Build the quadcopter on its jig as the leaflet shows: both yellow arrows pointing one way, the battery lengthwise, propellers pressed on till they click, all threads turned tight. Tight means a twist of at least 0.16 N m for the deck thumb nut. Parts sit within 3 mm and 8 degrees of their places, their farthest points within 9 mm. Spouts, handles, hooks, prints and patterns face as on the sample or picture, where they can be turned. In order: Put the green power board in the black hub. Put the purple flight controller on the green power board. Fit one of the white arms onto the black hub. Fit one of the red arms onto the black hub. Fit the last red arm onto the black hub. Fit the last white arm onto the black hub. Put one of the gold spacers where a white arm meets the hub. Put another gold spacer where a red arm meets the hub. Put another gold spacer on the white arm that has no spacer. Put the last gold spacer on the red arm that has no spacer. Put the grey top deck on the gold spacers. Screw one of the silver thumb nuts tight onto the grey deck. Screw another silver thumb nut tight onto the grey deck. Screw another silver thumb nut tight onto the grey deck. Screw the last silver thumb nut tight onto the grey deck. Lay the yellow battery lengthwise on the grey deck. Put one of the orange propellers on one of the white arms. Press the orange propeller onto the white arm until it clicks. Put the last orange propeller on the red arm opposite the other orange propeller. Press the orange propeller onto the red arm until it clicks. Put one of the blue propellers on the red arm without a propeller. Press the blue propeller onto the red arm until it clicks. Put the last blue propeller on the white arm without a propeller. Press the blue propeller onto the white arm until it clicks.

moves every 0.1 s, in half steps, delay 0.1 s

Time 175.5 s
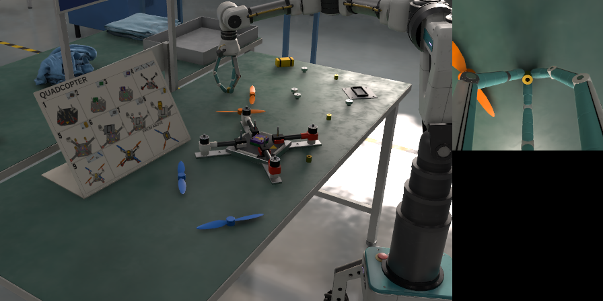C529 R500701731500600500441500581010t500488699i510506699m490506699e591612723

R502446498
R504416493
R507390477
R512384451e509458506
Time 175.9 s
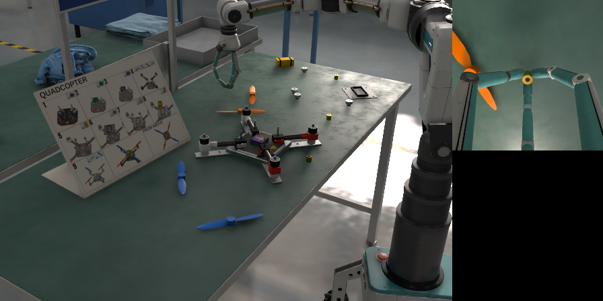C529 R500694731500600500441500581010t500488699i510506699m490506699e592610724

R520402412e515458507
R525430377i492493497
R531460349
R533480337
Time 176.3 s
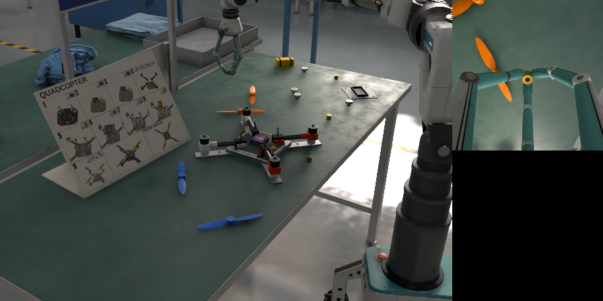C529 R502678720500600500441500581010t500488699i510506699m490506699e595603725

R534494333e491496494
R536498332i491494496m509493496e482492488
R536498332
R535496330
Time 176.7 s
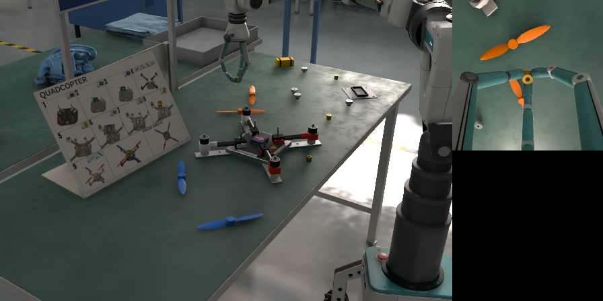C529 R507676693500600501441499581011t500488699i511506699m491506699e594601725

R535496330
R535498330e449496461
R534498331e441492451
R534498333m508492496e439492447
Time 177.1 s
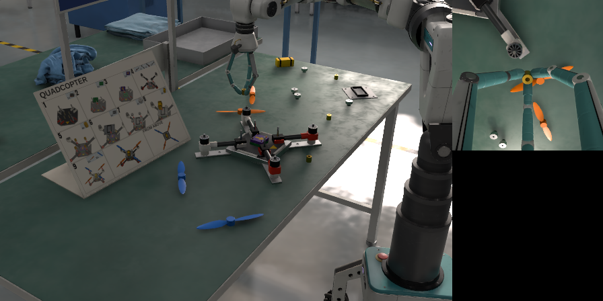C529 R513676665500600501441499581010t500488699i510506699m490506699e587600719

R532500343e438498442
R528504361e446498446
R523512399
R515516438
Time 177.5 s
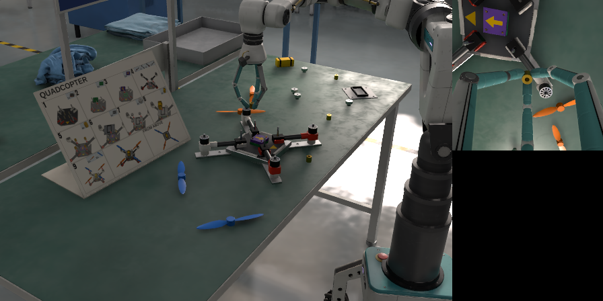C529 R518676639500600501441499581011t500488699i510506699m490505699e576599709

R508514471
hold
hold
hold
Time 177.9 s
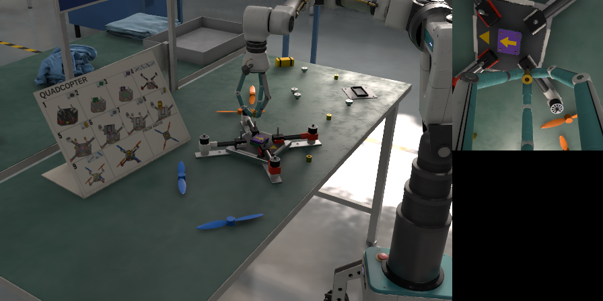C529 R520679631500600500441500581011t500488699i510506699m490505699e573600706

hold
R502500498
R502502500
R502510500
R502516500
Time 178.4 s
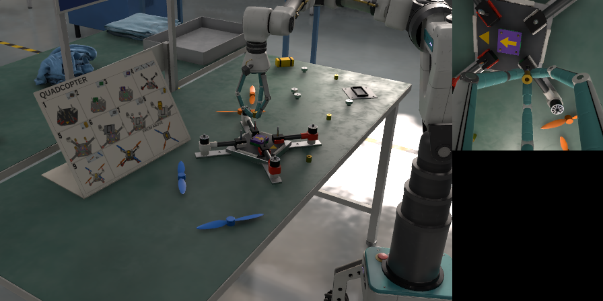C529 R520679631500600500441500581011t500488699i510506699m490505699e573600706

R502518498
R500516498
hold
R501504496
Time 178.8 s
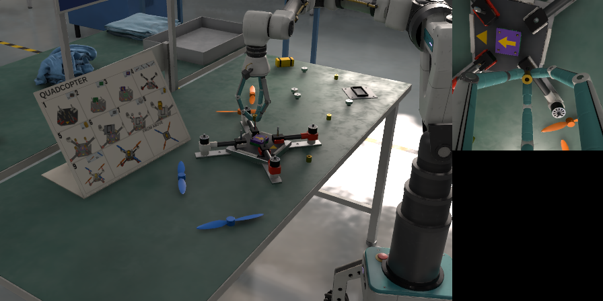C529 R520682632500600500441500581011t500488699i510506699m490505699e573602706

hold
hold
hold
R502502498i492493496
R502506498
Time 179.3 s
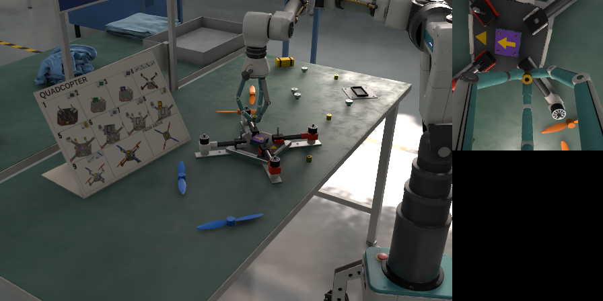C529 R520683631500600500441500581011t500488699i510506699m490505699e573602706

R502518498
R502526498
R502530498
R500528498
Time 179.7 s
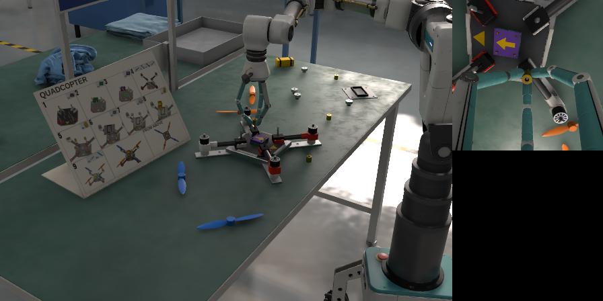C529 R520686632500600500441500581011t500487699i510505699m490505699e573603706

R500520498
hold
R502504498
hold
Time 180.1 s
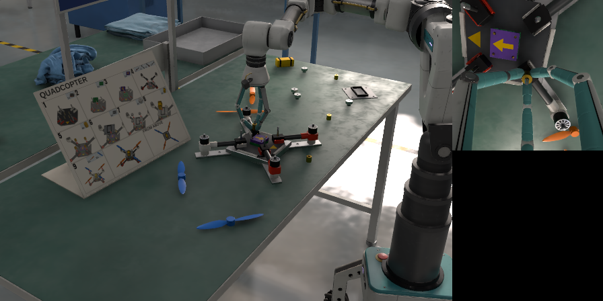C529 R520690632500600500441500581011t500487699i510505699m490505699e572606706

hold
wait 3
Rt500504499i496497499m504496499
Rt500499500i499500500m500500501
Ri501500500m499500500
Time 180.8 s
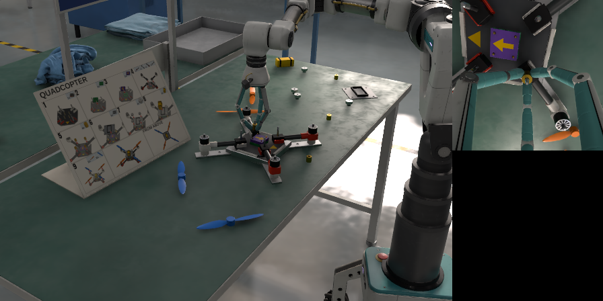C529 R520690632500600500441500581011t500487699i511505699m490505699e573606706

Rt500499500i501501500m498501500
Rt500499500i502501500
Rt500497500i502501500m497502500
Rt500493500i505503500m493505500
Rm492505500
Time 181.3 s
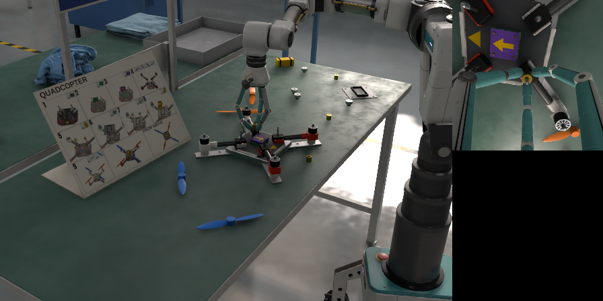C529 R520690632500600500441500581016t500484699i513507699m488506699e573606706

Rt500495500i503503500m493505500
Rt500500501m495503500
Rt500501500m499501500
Rt500502500m502499500
